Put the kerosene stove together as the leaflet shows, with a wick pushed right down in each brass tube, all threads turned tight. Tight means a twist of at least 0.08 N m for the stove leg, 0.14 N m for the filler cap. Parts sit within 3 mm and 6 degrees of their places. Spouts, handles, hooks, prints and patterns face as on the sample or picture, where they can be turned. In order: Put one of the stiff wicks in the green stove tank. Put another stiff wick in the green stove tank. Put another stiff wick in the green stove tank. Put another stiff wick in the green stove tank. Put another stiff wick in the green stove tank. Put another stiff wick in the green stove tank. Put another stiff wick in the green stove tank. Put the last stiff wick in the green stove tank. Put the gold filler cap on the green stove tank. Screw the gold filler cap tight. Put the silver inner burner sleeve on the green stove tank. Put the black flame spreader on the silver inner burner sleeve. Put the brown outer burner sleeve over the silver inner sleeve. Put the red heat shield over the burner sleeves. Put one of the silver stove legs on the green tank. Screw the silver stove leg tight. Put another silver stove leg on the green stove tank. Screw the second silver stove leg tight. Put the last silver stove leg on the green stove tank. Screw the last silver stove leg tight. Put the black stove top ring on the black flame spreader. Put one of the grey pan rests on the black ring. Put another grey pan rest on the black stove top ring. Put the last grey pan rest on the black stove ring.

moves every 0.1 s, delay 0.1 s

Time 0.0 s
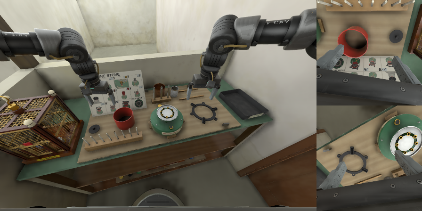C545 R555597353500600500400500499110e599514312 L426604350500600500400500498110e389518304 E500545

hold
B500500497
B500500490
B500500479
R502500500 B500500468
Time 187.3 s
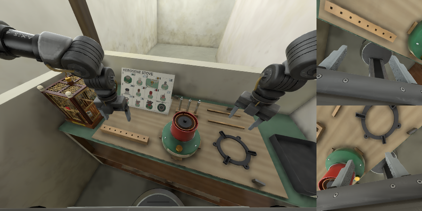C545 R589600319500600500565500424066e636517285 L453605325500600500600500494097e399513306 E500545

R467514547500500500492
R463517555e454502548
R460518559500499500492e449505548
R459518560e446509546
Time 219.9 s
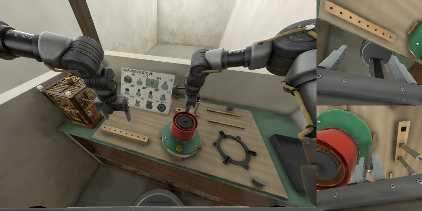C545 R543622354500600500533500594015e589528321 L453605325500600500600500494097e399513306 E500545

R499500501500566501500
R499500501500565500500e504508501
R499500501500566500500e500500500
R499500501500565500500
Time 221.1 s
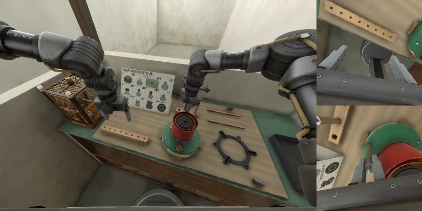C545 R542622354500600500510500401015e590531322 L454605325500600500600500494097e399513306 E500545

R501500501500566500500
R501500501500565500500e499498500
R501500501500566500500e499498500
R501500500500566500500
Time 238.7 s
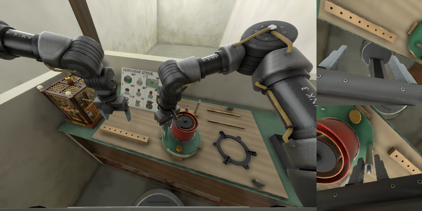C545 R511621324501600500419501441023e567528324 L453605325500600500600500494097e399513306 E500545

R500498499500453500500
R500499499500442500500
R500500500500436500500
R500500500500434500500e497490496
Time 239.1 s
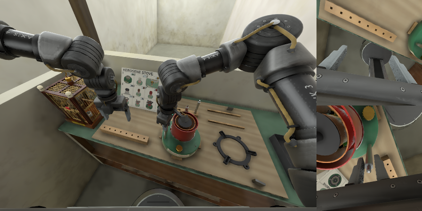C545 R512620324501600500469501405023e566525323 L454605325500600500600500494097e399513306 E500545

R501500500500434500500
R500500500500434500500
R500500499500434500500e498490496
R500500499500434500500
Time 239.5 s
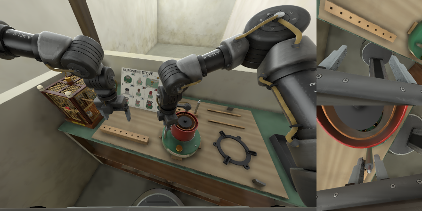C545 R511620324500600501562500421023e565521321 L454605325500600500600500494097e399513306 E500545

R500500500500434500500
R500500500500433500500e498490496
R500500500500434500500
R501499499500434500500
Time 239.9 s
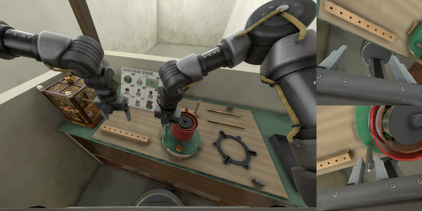C545 R512620324500600501599500486023e564517320 L453605325500600500600500494097e399513306 E500545

R500500499500434500500e497491496
R501500500500434500500
R500500501500434500500
R500500500500433500500e495491495
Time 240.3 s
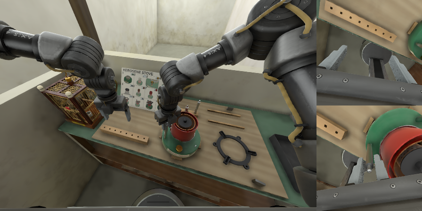C545 R512621324499600500566500575023e563514318 L453605325500600500600500494097e399513306 E500545

R500500500500434500500
R500499500500434500500
R500500500499434500500e493492495
R500500500500434500500
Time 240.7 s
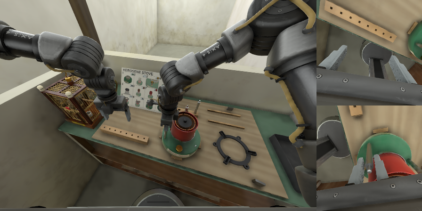C545 R512620324500600499486501599023e560511316 L454605325500600500600500494097e399513306 E500545

R500500500500433500500
R500500499500435500500
R500499500500446500500e499499499
R500500500500458500477
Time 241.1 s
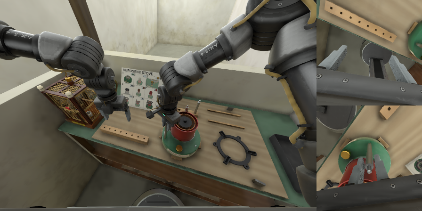C545 R512620324500600499422501562023e558509315 L454605325500600500600500494097e399513306 E500545

R501500500500474500500
hold
R500500500500509500500
R500500500499527500500
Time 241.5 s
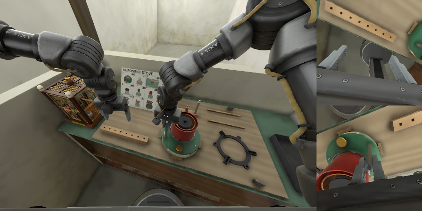C546 R512620324500600500407500536015e558509315 L454605325500600500600500494097e399513306 E500545

R500500500499545500500
R500500500500557500500
R500500499500564500500
R500500499500566500500e508508505
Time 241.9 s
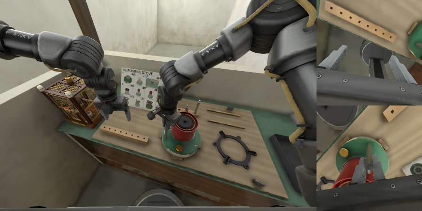C545 R512620324500600499445501583015e561512317 L453605325500600500600500494097e399513306 E500545

R500500500500566500500
R500500500500566500500
R500500499500567500500e507508505
R500500499500566501500
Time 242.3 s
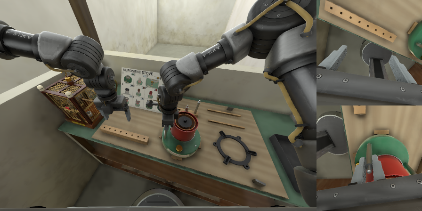C545 R512620324500600500528500596015e563516319 L454605325500600500600500494097e399513306 E500545

R500500499500566501500
R500500500500565501500e505508504
R500500500500567501500
R500500499500567501500
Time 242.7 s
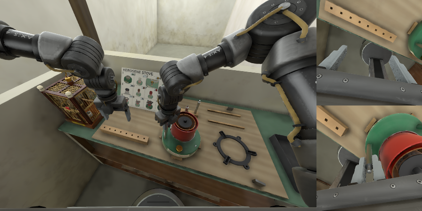C545 R512621324500600500595500530015e565519320 L454605325500600500600500494097e399513306 E500545

R500500500500566500500
R500500500500566501500e503508503
R500500500500566501500
R500500500500567500500
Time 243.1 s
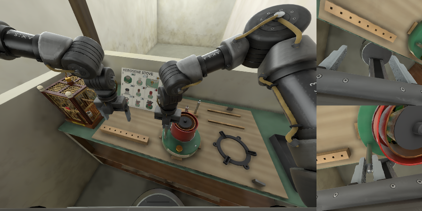C545 R512621324500600501584500446015e566522322 L453605325500600500600500494097e399513306 E500545

R500500500500566500500
R500500500500566500500e502508503
R500500500500566500500
R500500500501566500500
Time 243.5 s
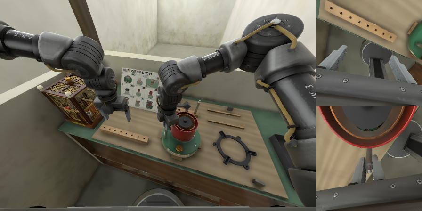C545 R512621324501600500513500401015e567526323 L453605325500600500600500494097e399513306 E500545

R500500500501567500500e502508503
R500500500500564500500
R500500500500555500500
R500500500500542500510
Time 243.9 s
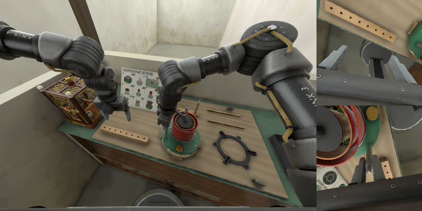C545 R512621324501600500442500418015e568530325 L453605325500600500600500494097e399513306 E500545

R500500500500526500508
R500500500500513500500
hold
hold
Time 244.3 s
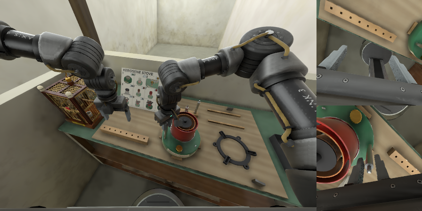C545 R512621324501600499419500441023e568531325 L453605325500600500600500494097e399513306 E500545

hold
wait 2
R500500500500487500500e499494498
R500500500500472500500
R500499499500454500500
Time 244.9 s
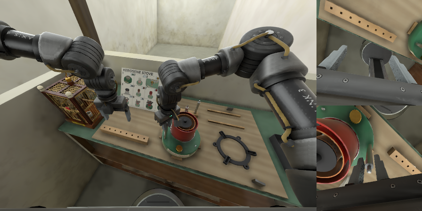C545 R512621324501600500429500429023e568529324 L453605325500600500600500494097e399513306 E500545

R500499499500442500500
R500500499500435500500
R500500500500433500500e497490497
R500500500500433500500
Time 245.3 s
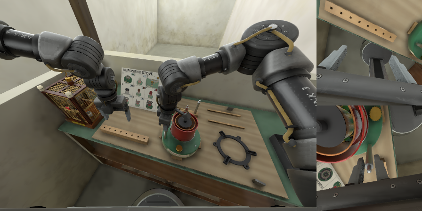C545 R512621324501600500501500400023e567527324 L453605325500600500600500494097e399513306 E500545

R500500500500434500500
R500500499500435501500e498490496
R500500500500434501500
R500499500500434500500
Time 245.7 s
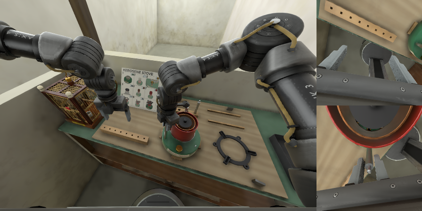C545 R512621324500600500570500428023e566523322 L454605325500600500600500494097e399513306 E500545

R500500500501433500500
R500500499500433500500e498490496
R500500499500433500500
R501499500500433500500
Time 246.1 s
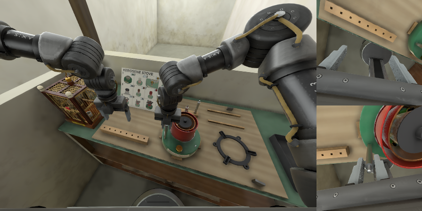C545 R512621324500600500598500519023e565520321 L453605325500600500600500494097e399513306 E500545

R501500500500434500500e497491496
R500500500500434500500
R500500500500435500500
R500500500500433500500e495491495
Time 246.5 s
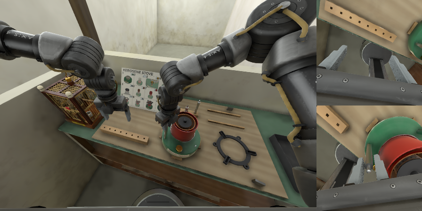C545 R512621324499600500549500587023e564517319 L453605325500600500600500494097e399513306 E500545

R500499500500434500500
R500499500500434500500
R500500500500434500500e494491495
R500500500500434500500
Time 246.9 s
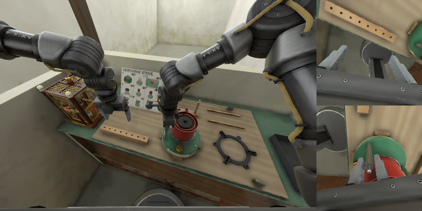C545 R512621324500600499464500593023e561513317 L453605325500600500600500494097e399513306 E500545

R501500500500436500500
R500500500500445500500e493492495
R500500500500457500477
R500500500500473500500
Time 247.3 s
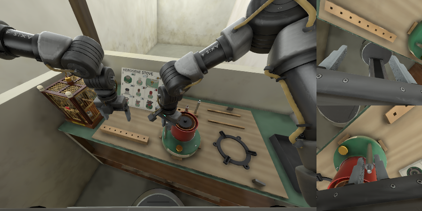C545 R512621324500600500414500550023e559510315 L453605325500600500600500494097e399513306 E500545

R500500500499489500500
R500500500499509500500
R500499500500527500500
R500500500500545500500
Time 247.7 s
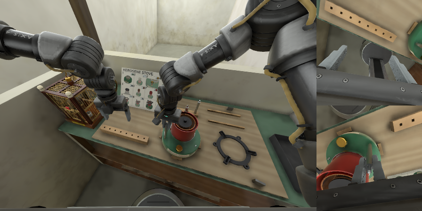C545 R512621324500600499410501543015e559510316 L453605325500600500600500494097e399513306 E500545

R501500500500558500500e507506504
R501500500500564500500
R501500500500567500500
R500500500500566500500
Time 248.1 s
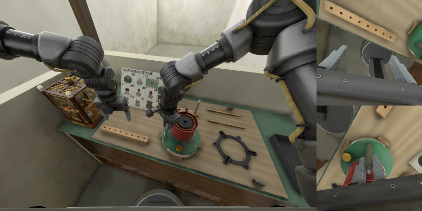C545 R512621324499600500474500596015e562513318 L454605325500600500600500494097e399513306 E500545

R500500499500567500500e506508505
R500500499500566500500
R500500499500566500500
R500500499500566501500e506509504
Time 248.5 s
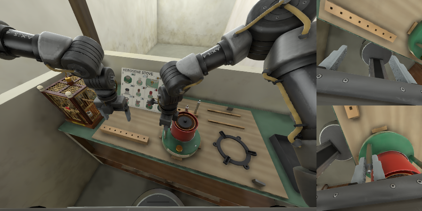C545 R512621324500600500548500588015e564517319 L453605325500600500600500494097e399513306 E500545

R500500499500566501500
R500500499500567501500
R500500499500566501500
R500500499500566501500e503508503
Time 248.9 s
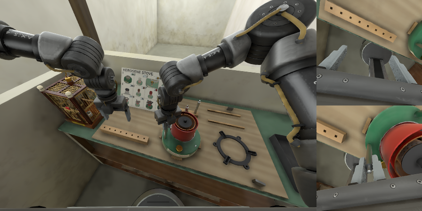C546 R512621324500600501600500509015e566520321 L454605325500600500600500494097e399513306 E500545

R500500500500566501500
R500500500500566501500
R500500500500567500500
R500500500500566500500e501507503
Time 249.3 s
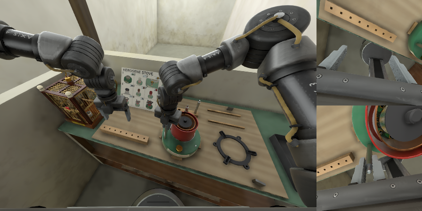C545 R512621324500600501578500437015e566524322 L454605325500600500600500494097e399513306 E500545

R500500500500566501500
R500500500501566500500
R500500500500566500500
R500500500500566500500e503509503
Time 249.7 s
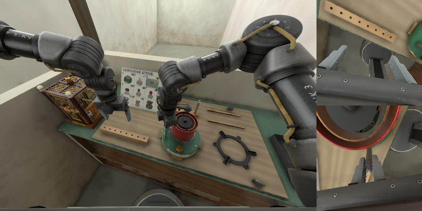C545 R512621324501600500491500400015e567527324 L454605325500600500600500494097e399513306 E500545

R500500500501564500500
R500500500501555500500
R500500500500543500510
R500500500500527500508
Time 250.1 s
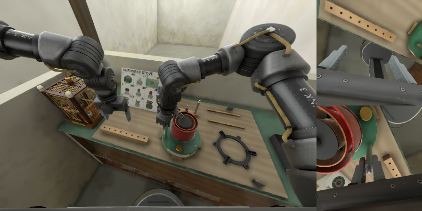C545 R512621324501600500431500428015e568531325 L453605325500600500600500494097e399513306 E500545

R500500500501513500500e500499500
R500499500501504500500
hold
hold
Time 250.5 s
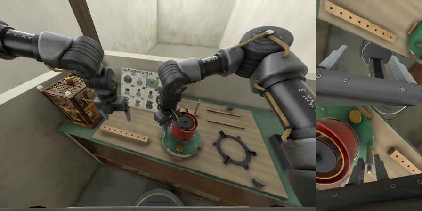C545 R512621324501600500419501442023e568530325 L453605325500600500600500494097e399513306 E500545

hold
hold
hold
R500500500500487500500
R500500500500472500500
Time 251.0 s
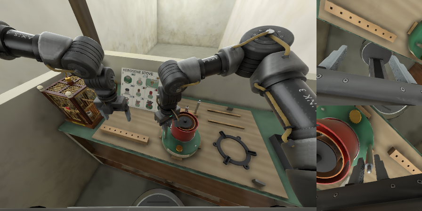C545 R512621324501600500422501438023e568530325 L453605325500600500600500494097e399513306 E500545

R500500500500454500500e498493498
R500500499500442500500
R500500499500436500500
R500500499500434500500e497490496
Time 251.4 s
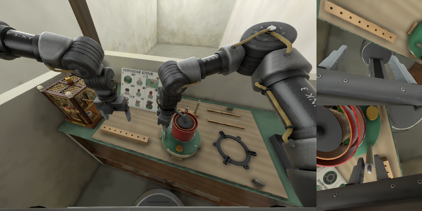C545 R512621324501600500490500400023e567528324 L453605325500600500600500494097e399513306 E500545

R500500500500433500500
R500500500500434500500
R500499500500434500500e499491497
R501500500500434500500
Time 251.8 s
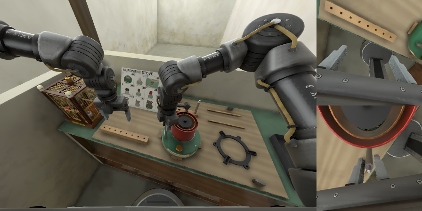C545 R512621324500600501562500421023e567524323 L454605325500600500600500494097e399513306 E500545

R500500500500434500500e497489496
R500500500500434500500
R500499500501434500500
R500500499500434500500e498491496
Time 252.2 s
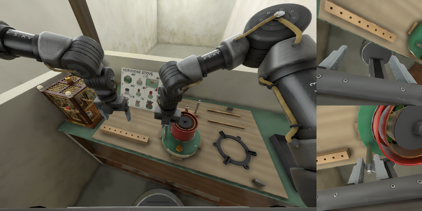C545 R512621324500600501600500497023e566521321 L454605325500600500600500494097e399513306 E500545

R500500499500434500500
R500500499500434500500
R500499500500434500500e497490496
R501499500500433500500
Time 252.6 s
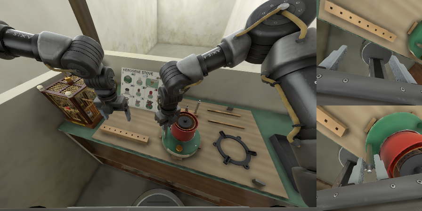C545 R512621324499600500558500582023e564517320 L453605325500600500600500494097e399513306 E500545

R501500500500434500500
R500500500500435500500e495491495
R500500501500434500500
R500500500500434500500e492489494
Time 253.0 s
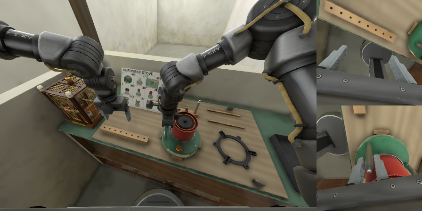C545 R512621324500600500475500597023e562514318 L453605325500600500600500494097e399513306 E500545

R500500500499434500500
R500500500500436500500
R500500500500445500500
R500500500500457500477e494494496
